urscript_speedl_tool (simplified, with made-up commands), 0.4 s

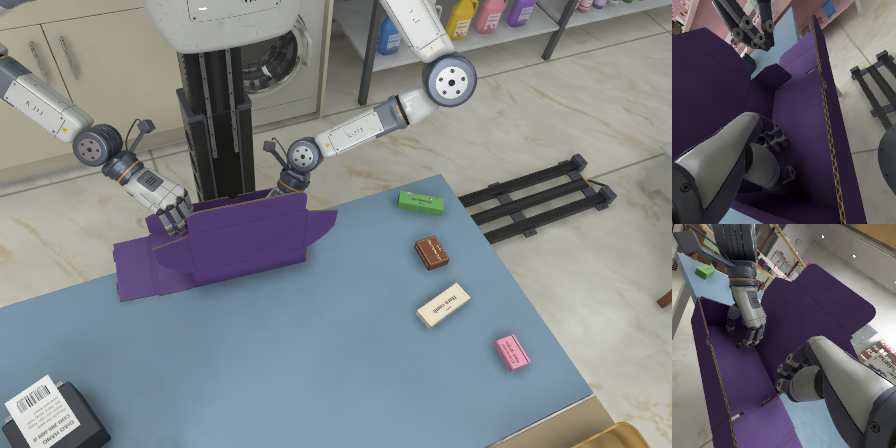R -229 925 638, 31 93 -19, 83 -36 -43, 0, tips 15 41 124, 21 51 126, 4 50 125, -12 51 122, -28 53 110. L -59 1018 668, 7 99 -14, 72 5 70, 26, tips 15 -26 124, 21 -67 126, 4 -67 126, -12 -68 121, -28 -70 109. Base. Camera 1856, 7 81 57, 100 -9 0

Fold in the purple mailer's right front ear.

right: speedl(in_tool([0.076, -0.222, -0.071, 0.37, 0.18, -0.51]), a=5)
right: rq_move(255)
right: set_thumb([0.000, 0.000, 0.000])
right: set_index([0.000, 0.000, 0.000])
right: set_middle([0.000, 0.000, 0.000])
right: set_ring([0.000, 0.000, 0.000])
right: set_little([0.000, 0.000, 0.000])
left: speedl(in_tool([0.000, 0.000, 0.000, 0.00, 0.00, 0.00]), a=5)
left: rq_move(186)
left: set_thumb([0.000, 0.000, 0.000])
left: set_index([0.000, 0.000, 0.000])
left: set_middle([0.000, 0.000, 0.000])
left: set_ring([0.000, 0.000, 0.000])
left: set_little([0.000, 0.000, 0.000])
set_base([0.000, 0.000, 0.000])
